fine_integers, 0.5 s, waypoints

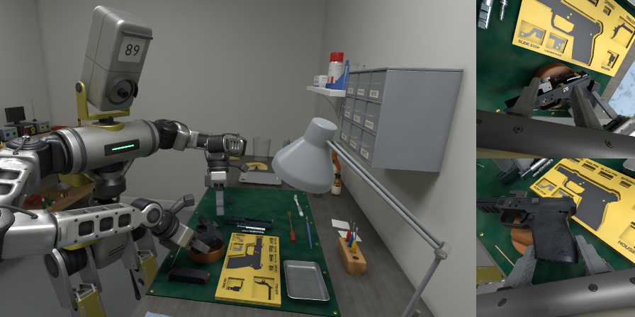R 372 29 948, 15 70 -70, 98 -18 3, 57. L 362 153 1001, 26 -25 -93, 52 -78 35, 46. Base. Camera 842 -518 1401, -51 82 -27, 84 54 4
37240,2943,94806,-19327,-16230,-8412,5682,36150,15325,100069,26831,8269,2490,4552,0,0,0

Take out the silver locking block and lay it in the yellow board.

36928,2981,93444,-19510,-15928,-8109,4682,34657,15126,98446,27111,15627,150,4552,-71,-10,5
